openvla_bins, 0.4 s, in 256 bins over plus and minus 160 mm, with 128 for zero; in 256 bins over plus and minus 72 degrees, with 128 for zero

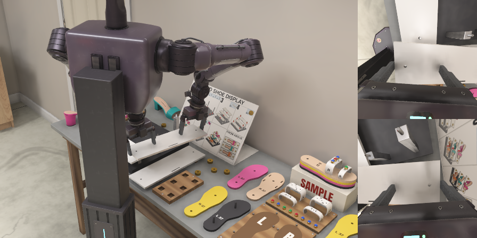R 59 50 1917, -17 85 49, 81 -16 56, 110. L -160 121 1788, 10 84 53, 82 -37 43, 110. Base. Camera 1106, 1 -88 -48

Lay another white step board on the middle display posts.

110 118 118 128 150 140 255 88 95 158 127 150 140 255 128 128 128
